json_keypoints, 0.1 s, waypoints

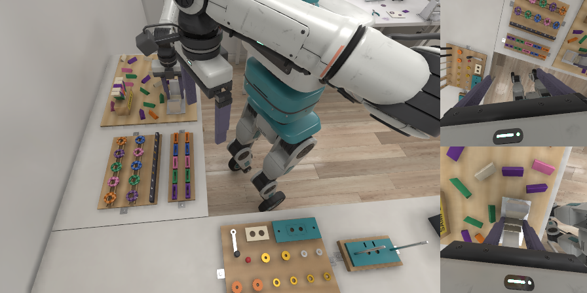R 362 -283 888, 0 0 -100, -90 43 0, 49. L 423 123 1168, 0 0 -100, 0 -100 0, 128. Base. Camera 569 419 1532, -30 -47 -83, -86 52 2
{"right": {"points": [362.3, -282.6, 1008.1, 393.7, -297.4, 888.1, 330.8, -267.8, 888.1]}, "left": {"points": [422.7, 123.0, 1288.1, 422.9, 49.0, 1168.1, 422.8, 197.0, 1168.1]}, "base": [0.0, 0.0, 0.000]}

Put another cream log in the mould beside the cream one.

{"right": {"points": [362.3, -282.7, 1006.2, 399.4, -300.0, 886.2, 325.7, -265.3, 886.1]}, "left": {"points": [422.5, 123.2, 1288.8, 422.6, 49.2, 1168.8, 422.6, 197.2, 1168.8]}, "base": [-0.2, 0.0, 0.000]}
